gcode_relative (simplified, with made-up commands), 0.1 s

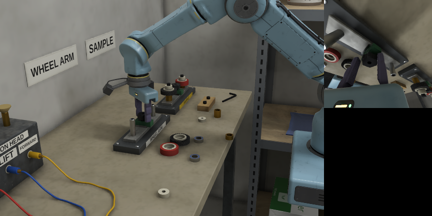R 622 149 916, 1 0 -100, 78 -63 1, 43. Camera 191 1119 1337, 33 -87 -36, -94 -34 -3

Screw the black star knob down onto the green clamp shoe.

G91 G1 X0.9 Y4.0 Z0.0 A0.0 B0.0 C12.5 S42.9
